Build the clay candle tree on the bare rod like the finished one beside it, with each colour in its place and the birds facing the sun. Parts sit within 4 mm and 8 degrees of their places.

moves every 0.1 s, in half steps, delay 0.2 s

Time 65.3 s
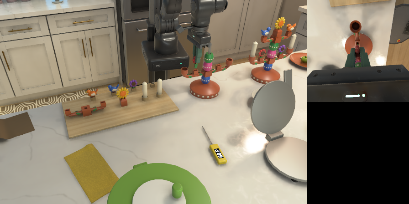C537 R546636506500600500462500593011e534541591

R500518502
R500518502
R498520502
R498512502
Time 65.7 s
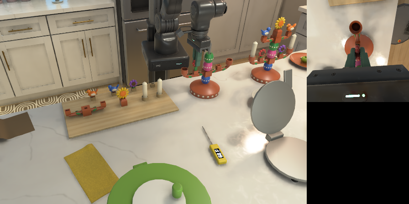C537 R546640506500600500462500593011e534542589

hold
R500500502
hold
hold
hold
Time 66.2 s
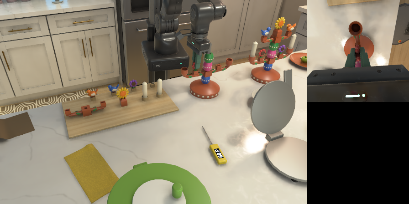C537 R546642506500600500462500593011e534543588

R500498502500500500519
hold
hold
hold
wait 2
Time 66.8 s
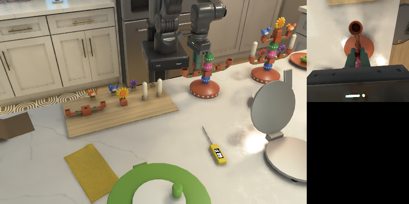C537 R546642506500600500462500593030e534543588

hold
hold
R498478502
R498458502
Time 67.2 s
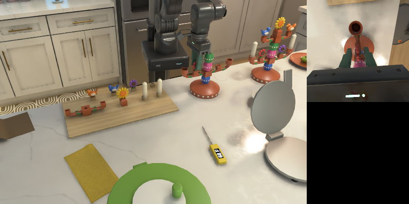C537 R546642506500600500462500593030e534543588

R492460502
R480472500
R454480491498500502500
R426484484496500506500
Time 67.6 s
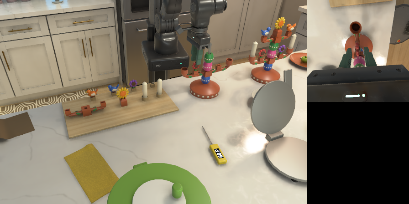C537 R544635505500600500462500593030e533541590

R404492484496500512500
R392500485494500518504
R390512489492500520500
R392524495489500522508
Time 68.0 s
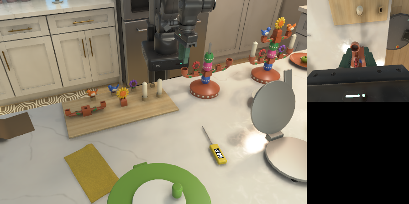C537 R525633501492600497462500593030e528541590

R398540506489500524500
R406554516491500526504
R409558522491500524500
R409558522489500522500
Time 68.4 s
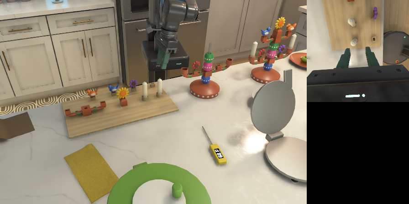C537 R502641502476597490462500593042e523541589

R406550520492500520500
R408542516494500518500
R426528510
R448516507498498504500
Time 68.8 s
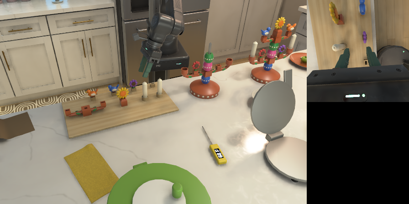C537 R482653505463591485462500593042e518543585

R472506503
hold
hold
R502498502
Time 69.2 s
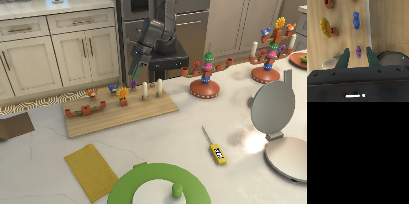C537 R475655506461591484461500592042e515544584

hold
hold
R502498502
hold
R502498502
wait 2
R502522504500500500488
R502544506
R500550506
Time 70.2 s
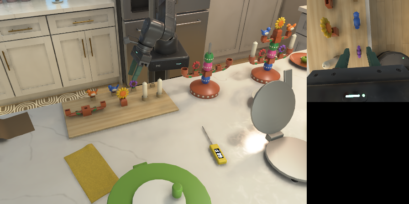C537 R475655506461591484461500592042e515544583

R500542502
R500526502
hold
hold
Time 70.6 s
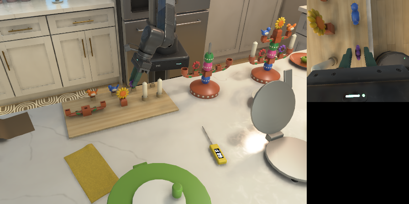C537 R475666506461591484461500592030e514547577

R502498502498500500470
R502498502
hold
hold
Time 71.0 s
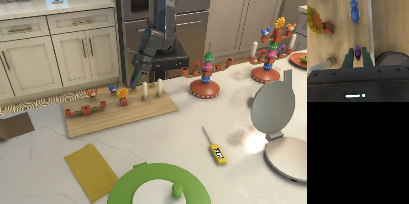C537 R475666506461591483462500592011e514547578

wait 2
R500478502
R502462502
R508462504
R516470508
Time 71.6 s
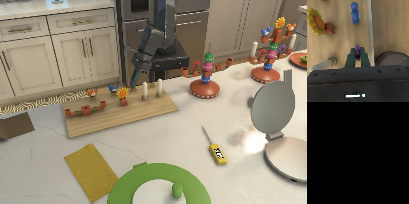C537 R475662506461591483461500592011e515546580

R540468515
R563464525
R581460532
R591460536
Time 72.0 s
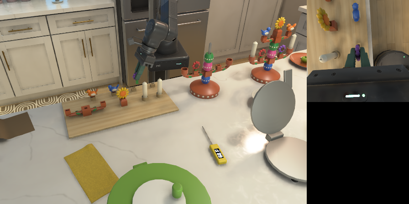C537 R483655509461591483461501592011e519542587

R595462540
R593464542
R593466542
R595466540
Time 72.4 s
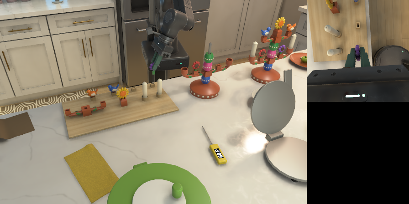C537 R503647517461590483461501592011e526537599

R597468540
R597470538
R599472534
R601474528
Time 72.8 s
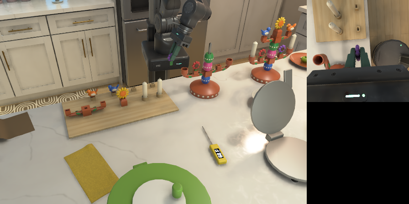C537 R524640526461590483461501592011e530534609

R602478520
R604480508
R604486492
R603492476
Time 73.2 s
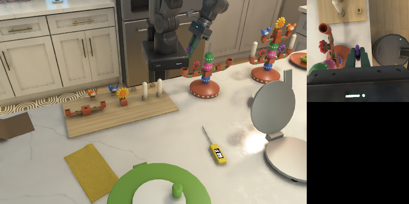C537 R546635530461590483461501592011e536534611

R595498458
R583502446
R561504449
R539502463
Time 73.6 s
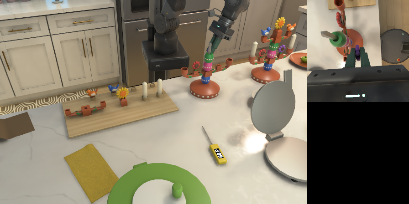C537 R567634522461590484462500592011e548540602

R516500480
hold
hold
hold
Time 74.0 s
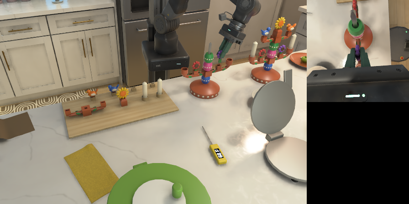C537 R573635517461591483462500592011e552543598

hold
hold
R496498502
hold
R496498502
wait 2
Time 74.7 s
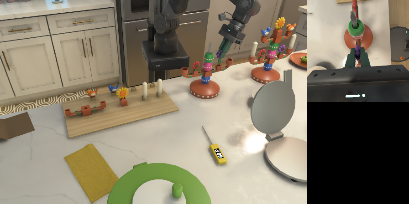C537 R572635517461591483461500592011e552543598

hold
R498506502
R498516502
R498520502
R498518502
R498520502
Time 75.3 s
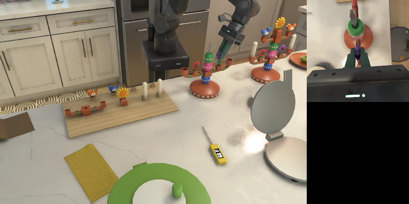C537 R572637517461591483461500592011e553544597

R498520502
R498512502
hold
hold
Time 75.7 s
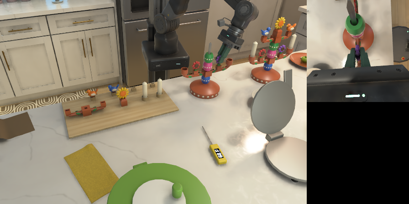C537 R572642517461590483461500592011e554544596

hold
R498498502500500500519
hold
hold
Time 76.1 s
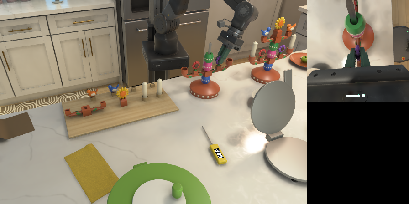C537 R572642517461591483461500592011e554544596

hold
hold
hold
hold
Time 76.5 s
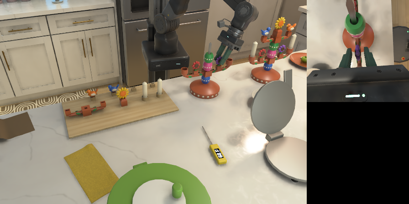C537 R572642517461590483461500592030e554544596

hold
R506480506
R514462510
R514456512
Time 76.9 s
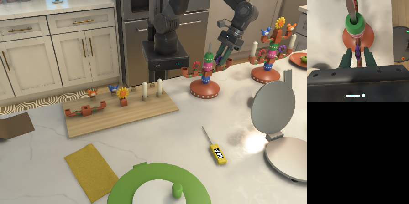C537 R572641517461590483462500592030e554544596

R506458512
R492460514500496500500
R476462519498492502500
R447462525498486504500
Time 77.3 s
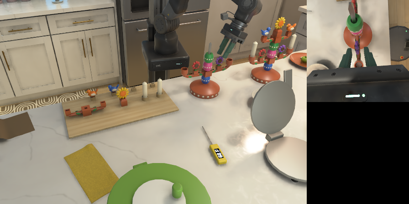C537 R575632519461591483461500592030e552542600

R421466526498478506500
R404476520498474506500
R398488510496472506507
R396500496496470506500
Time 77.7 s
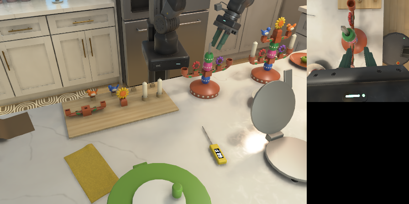C537 R562625523461589477449500586030e540535610

R398508484496470506512
R403516472494470506500
R407524462494470506505
R413530452494470506500
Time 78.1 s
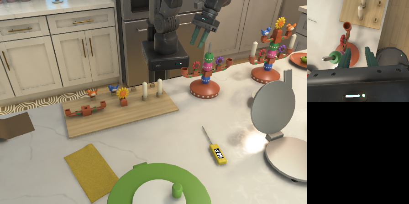C537 R540626521464587466431500573042e530532616

R419534444494472506500
R427540438494476504500
R431544436494480504500
R435548436496488502500
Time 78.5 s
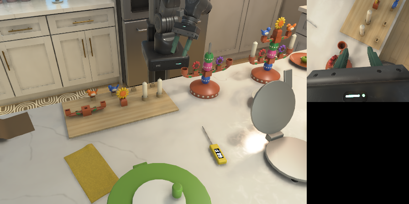C537 R522633510469584455417500556048e526533610

R439550441498496500503
R451544455
R467532473
R484514490
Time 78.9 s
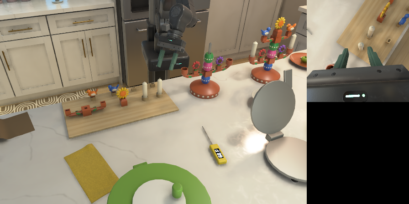C537 R508643497472583451413500550048e524538596

hold
R500498502
hold
hold
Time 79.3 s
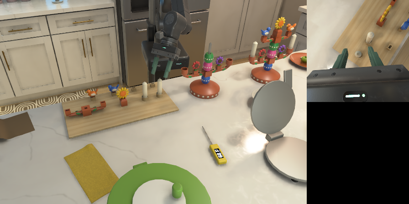C537 R505647495472583451413500550051e524539593

hold
hold
hold
R502498502
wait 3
R500520504500500500487
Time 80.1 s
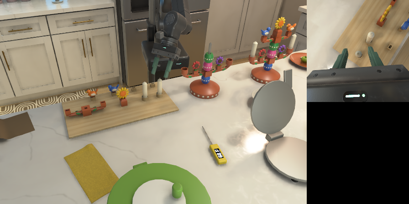C537 R505647495472582451413500550051e524539593

R502540504
R500550500
R500550500
R500546502
R502536504
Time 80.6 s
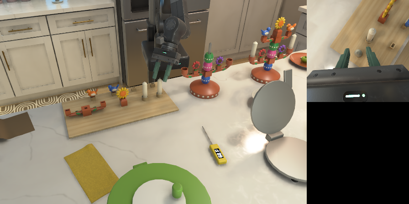C537 R505655495472583451413500550038e524542586

R500520504
hold
hold
R500498502500500500462
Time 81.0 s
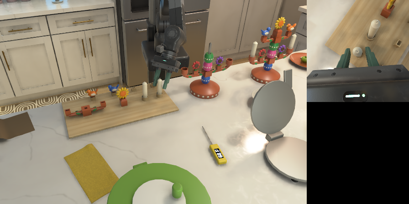C537 R505662495472582451413500550038e523544583

hold
hold
hold
hold
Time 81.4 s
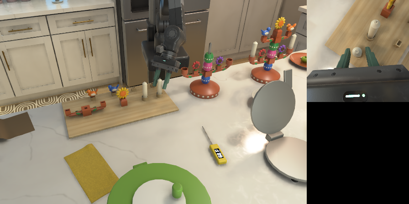C537 R505662495472583451413500550036e523544583

hold
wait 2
R500478502
R500462502
R504462508
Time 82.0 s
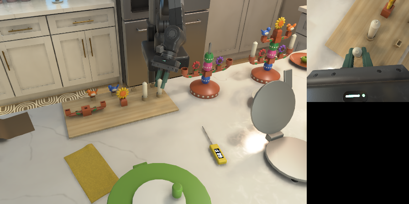C537 R505661495472583451413500550019e523544584

R512470514
R527470529
R545464545500498502500
R559458557500492500500
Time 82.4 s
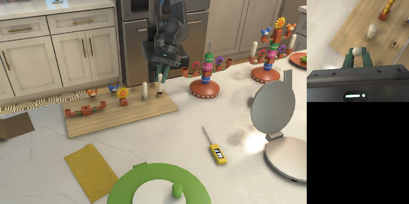C537 R507654497472583451413500550019e525540591

R569458564500482500500
R575456562500474500500
R579456558500470500500
R583456554500468498500
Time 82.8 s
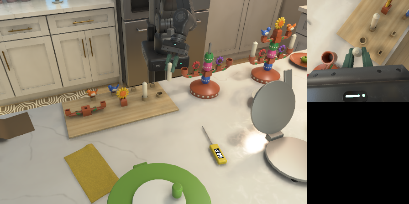C537 R520645509476582448409500542019e527534607

R585456550500466498500
R589458544502464500500
R593458540502464500500
R595458534500468500500
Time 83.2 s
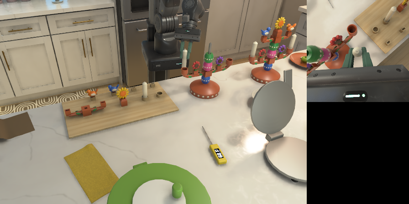C537 R538636520489582444402500519019e525531623

R597460528500470498500
R600466520500476498500
R602472512500484500500
R604480506500492500500
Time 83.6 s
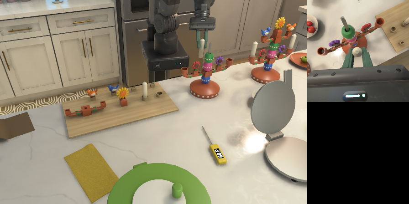C537 R559627527503582443400500495019e523530630

R598490502
R578496500
R554500497
R526502499
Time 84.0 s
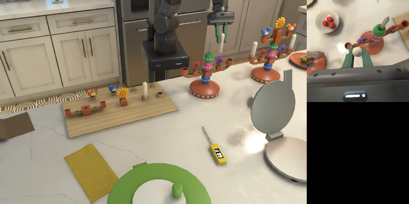C537 R581623529505582443400499491019e530531625

hold
hold
hold
hold
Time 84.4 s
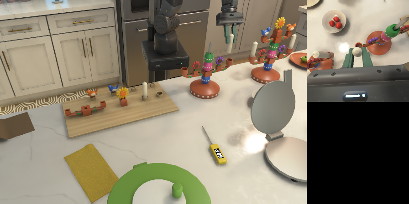C537 R586624529505582443400500490019e532531624

hold
hold
R496498500
hold
R498500500
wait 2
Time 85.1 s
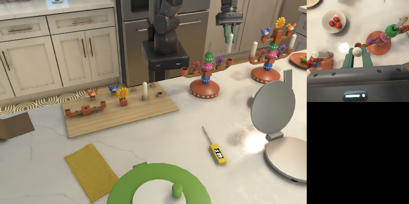C537 R585624528505582443400500490019e532531624

R500498482
R501500466
R501506464
R501510472
